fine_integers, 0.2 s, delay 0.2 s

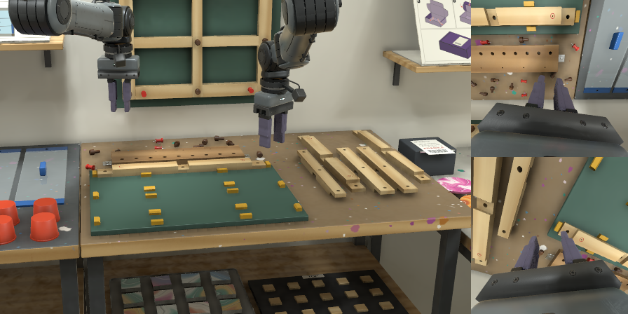R 252 -322 73, 1 1 -100, -52 85 0, 45. L 394 24 142, -1 0 -100, 29 96 0, 22. Base. Camera -1294 260 608, 90 -28 -33, -30 -95 2
25156,-32170,7256,-8445,30170,58,4476,39395,2440,14244,-4627,-31022,20,2164,0,0,0

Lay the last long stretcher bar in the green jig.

24895,-44065,7223,-871,31345,-61,4475,39403,2450,14248,-4628,-31024,12,2164,-2,-1,0
